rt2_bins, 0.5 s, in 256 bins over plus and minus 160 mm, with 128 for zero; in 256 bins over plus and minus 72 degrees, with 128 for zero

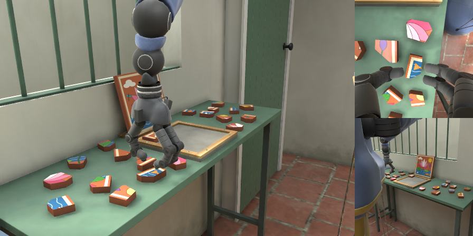R 762 -50 845, 1 0 -100, -74 68 0, 42, tips 0 -33 159, 15 31 160, -15 32 160. Base. Camera 753 712 1189, -7 -96 -28, -100 8 -2

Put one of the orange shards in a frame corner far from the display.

0 129 128 110 128 128 128 185 128 128 128 128 128 128 128 128 128 128 128 128
